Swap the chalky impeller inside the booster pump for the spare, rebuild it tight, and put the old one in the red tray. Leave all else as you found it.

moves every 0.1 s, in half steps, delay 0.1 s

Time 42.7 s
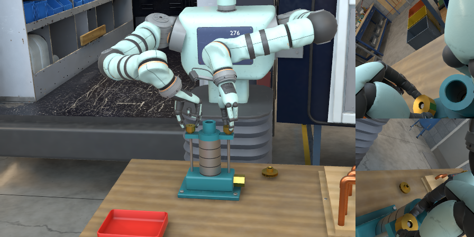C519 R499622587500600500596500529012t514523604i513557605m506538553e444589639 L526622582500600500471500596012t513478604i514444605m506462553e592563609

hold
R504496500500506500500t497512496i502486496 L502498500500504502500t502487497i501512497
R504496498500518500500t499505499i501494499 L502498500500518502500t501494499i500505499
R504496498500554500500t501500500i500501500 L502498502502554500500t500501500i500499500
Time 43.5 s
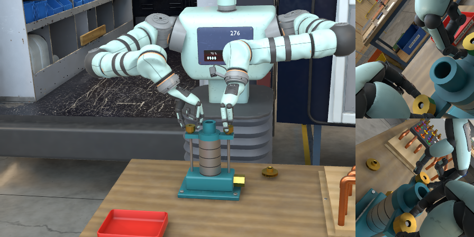C519 R500622586499600500587501451016t513520604i513560605m506538553e430588648 L526622581501600501549499587016t514480604i514441605m506462553e611574610

R504496504498608498500 L502498502500610502500t500503500i500497500
R502496502498608500500t500497500m500499503 L500496502500608502500
R500498500500608500500m500500505e527474474 L500496500500608502500t500501500m500500502
R500498500500608500500i500501500m500500505 L500498500502608502500m500501505
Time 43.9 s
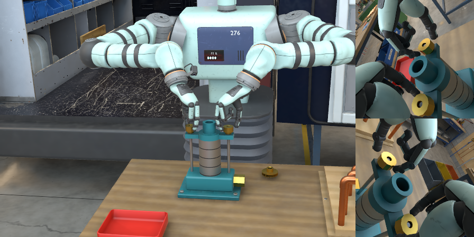C519 R500622587500600500533501405019t513517604i513562605m506537554e428582649 L526622582501600500595499532020t513483604i514438605m506462553e617579612

R500496500500610500500m500500505 L500498500502608500500i499500500
R500496500500610500500m500499504 L500496502500610502500i499499500m500500505
R500496502498600502500m500499504 L500496504500602502500m500500504
R500494504498562504500 L497496506500562502500
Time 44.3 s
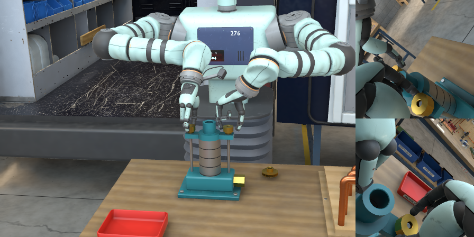C519 R500623586501600500453501412020t513517604i513563605m506537561e440574640 L526623581500600501588500452020t513483604i513437605m506463558e606585610

R502494504500522502500 L497496506498520500500m499500503
Lt499501500
R500496504
Lm500500501
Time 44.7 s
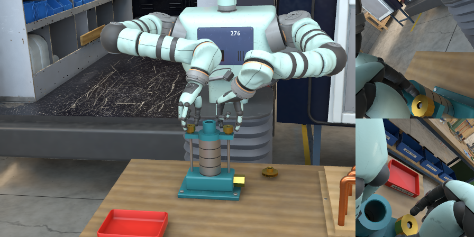C519 R500622586500600499438499422020t513517604i513563605m506536562e447568637 L526622581500600500578500437021t513484604i513437605m505463562e599585609

L500498502500500500500
Rt500504500i500495500 Lt500495500i500506500
Ri500490500 Lt500490500i500510500
Rt499504500 L502496502t500495499i500505499
